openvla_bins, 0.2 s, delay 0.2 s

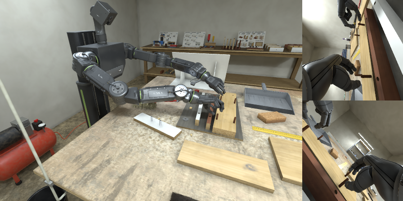R 319 52 755, 57 81 15, 79 -50 -36, 26, tips 12 20 104, 20 59 105, 5 58 105, -8 34 55, -18 34 49. L 413 -47 923, 70 65 31, -21 -23 95, 24, tips 13 -21 105, 20 -58 106, 5 -58 105, -8 -34 55, -18 -32 50. Base. Camera 476, -3 -89 -45

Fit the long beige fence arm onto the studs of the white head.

129 126 127 106 111 134 83 128 128 128 128 128 128 128 128 128 128 128 128 128 128 128 128 128 128 128 128 128 77 128 128 128 128 128 128 128 128 128 128 128 128 128 128 128 128 128 128
